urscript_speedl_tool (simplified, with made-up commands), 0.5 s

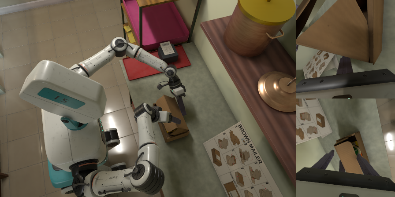R 132 1055 408, 52 83 18, -84 47 25, 94. L 229 1155 496, 33 69 -64, -17 71 68, 0. Base. Camera 1215, 2 89 45, 100 -2 0

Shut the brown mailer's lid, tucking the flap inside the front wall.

right: speedl(in_tool([-0.005, -0.007, 0.056, -0.85, 0.49, 0.00]), a=5)
right: rq_move(67)
left: speedl(in_tool([0.000, 0.000, 0.000, 0.00, 0.00, 0.00]), a=5)
left: rq_move(255)
set_base([0.000, 0.000, 0.000])
